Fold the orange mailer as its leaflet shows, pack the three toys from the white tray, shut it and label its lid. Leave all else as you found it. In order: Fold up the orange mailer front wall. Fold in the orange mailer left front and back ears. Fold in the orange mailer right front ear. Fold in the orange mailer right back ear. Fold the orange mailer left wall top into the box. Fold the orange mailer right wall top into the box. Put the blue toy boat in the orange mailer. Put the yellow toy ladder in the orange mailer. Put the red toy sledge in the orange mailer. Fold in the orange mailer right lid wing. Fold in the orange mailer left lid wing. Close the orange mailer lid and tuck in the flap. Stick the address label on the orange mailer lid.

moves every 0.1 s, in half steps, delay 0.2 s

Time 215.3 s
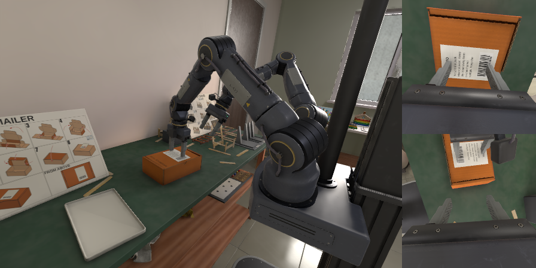C518 R512568483456589484434481573070e604479514 L480589464498600502573503432070e512483409

L461458428521498491500
L451468413527498491500
L451470409529496490500
L453470411527496489500
L453470413527498489500e487502405
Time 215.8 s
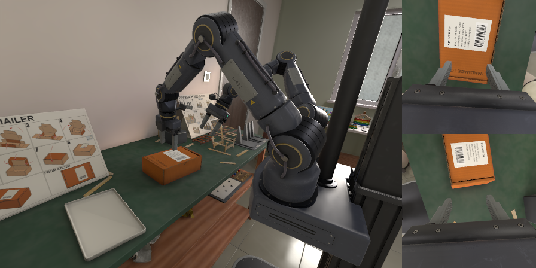C518 R513567483456589484434481573070e604478513 L471576447504598520574510434070e508474387

L451470413527498491500
L453470413527498491500
L466478438519500494500
L487490475508500497500
hold
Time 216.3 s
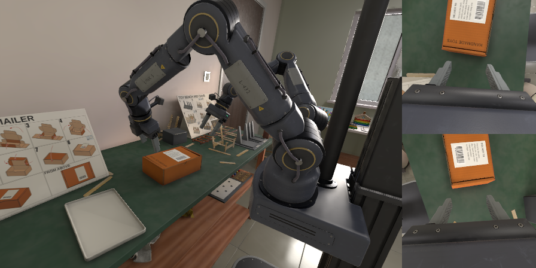C518 R513567483456589484434481573070e604479513 L457568424512589543578519440070e504474360

L504500502
hold
hold
hold
R504498500 L504498502
hold
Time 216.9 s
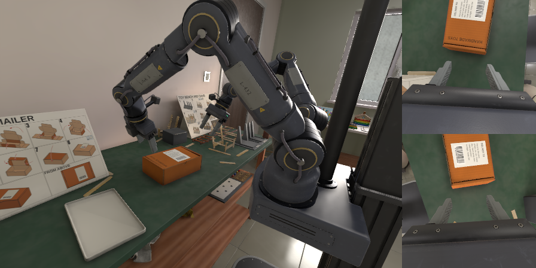C518 R513567483456589484434481573070e604479513 L457567423513589544578519440070e504475357

hold
hold
hold
hold
hold
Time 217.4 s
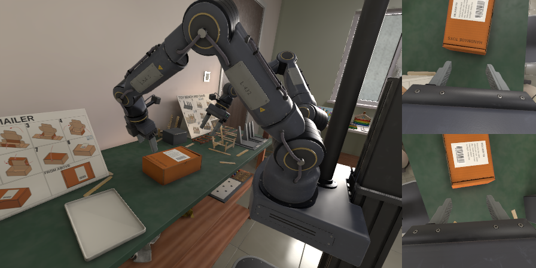C518 R513567483456589484434481573070e605478513 L457567423513589544578519440070e504475357

hold
hold
hold
hold
hold
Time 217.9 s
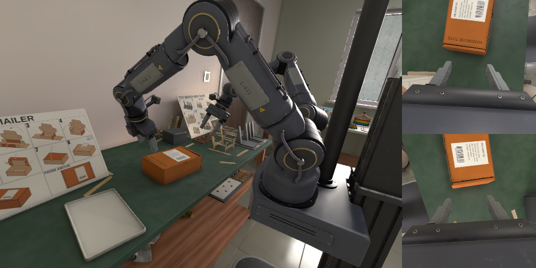C518 R513567483456589484434481573070e605478513 L457567423513589544578519440070e504475357

done
